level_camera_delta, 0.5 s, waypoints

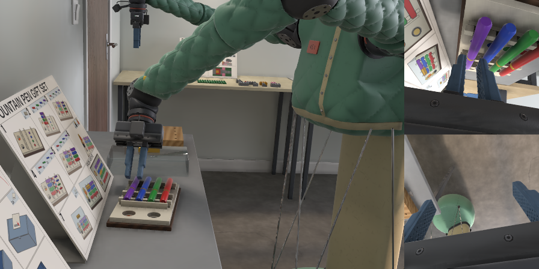R -249 117 1819, 0 100 0, -9 0 100, 110. L -138 358 997, -3 78 -62, 100 0 -5, 17. Camera 422, 1 25 97, 100 -5 0

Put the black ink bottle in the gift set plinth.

R502499501 L481441538566499497500
